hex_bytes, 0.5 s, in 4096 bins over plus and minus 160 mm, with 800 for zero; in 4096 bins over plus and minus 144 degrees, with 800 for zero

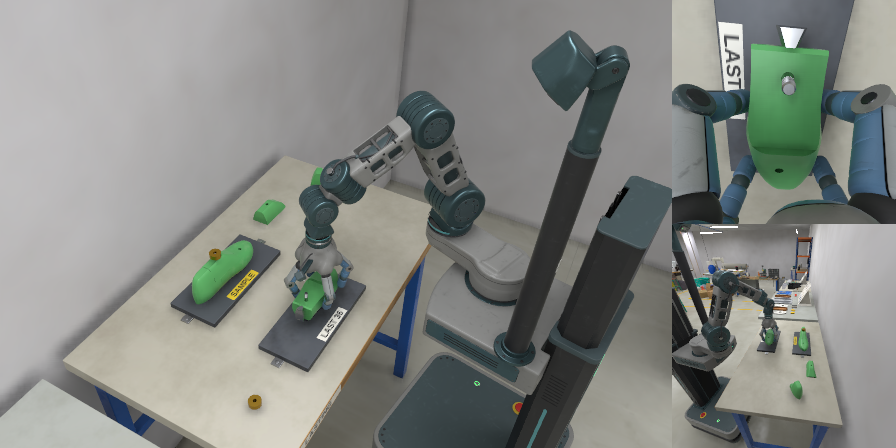R -17 1083 1008, 1 100 1, -37 -1 93, 90, tips 0 -52 157, 51 0 157, 0 58 157, -57 0 158. Base. Camera 1149, 1 66 75, 100 -2 0

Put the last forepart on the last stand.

7FF7FA94C800800800869800800800800800800800800800800800800800800800
